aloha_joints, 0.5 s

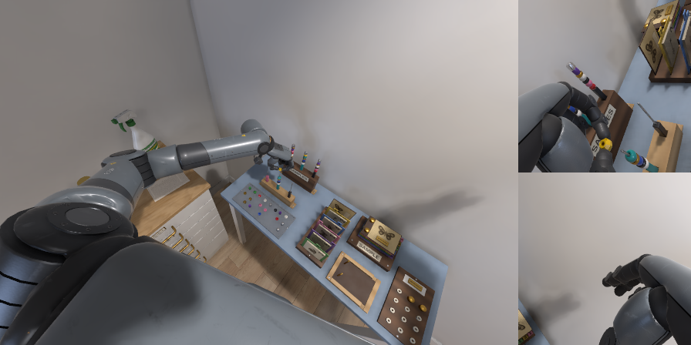R joints 53 144 -56 111 -44 53 167, 422 -436 1374, 0 0 -100, 100 0 0, 96, tips 17 -13 122, 29 106 123, 6 107 125, -18 107 121. L joints 37 50 -51 99 69 -50 -16, 580 119 983, 0 0 -100, -50 87 0, 2, tips 17 -32 107, 25 -58 109, 6 -44 68, -13 -41 60. Torso joints 825. Base. Head 22 53. Camera 119 27 1572, 56 23 -80, 37 -93 0
[0.642, 0.874, -0.886, 1.728, 1.213, -0.866, -0.282, 0.02, 0.017, -0.032, 0.107, 0.025, -0.058, 0.109, 0.006, -0.044, 0.068, -0.013, -0.041, 0.060, 0.933, 2.506, -0.971, 1.935, -0.775, 0.920, 2.907, 1.00, 0.017, -0.013, 0.122, 0.029, 0.106, 0.123, 0.006, 0.107, 0.125, -0.018, 0.107, 0.121, 0.825, 0.000, 0.000, 0.000, 0.382, 0.922]

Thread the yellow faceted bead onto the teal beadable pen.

[0.627, 0.883, -0.915, 1.736, 1.195, -0.830, -0.276, 0.00, 0.017, -0.035, 0.107, 0.025, -0.056, 0.108, 0.006, -0.044, 0.068, -0.013, -0.041, 0.060, 0.933, 2.506, -0.974, 1.938, -0.776, 0.917, 2.906, 1.00, 0.017, -0.013, 0.122, 0.029, 0.106, 0.124, 0.006, 0.107, 0.125, -0.018, 0.107, 0.121, 0.826, 0.000, 0.000, 0.000, 0.381, 0.922]
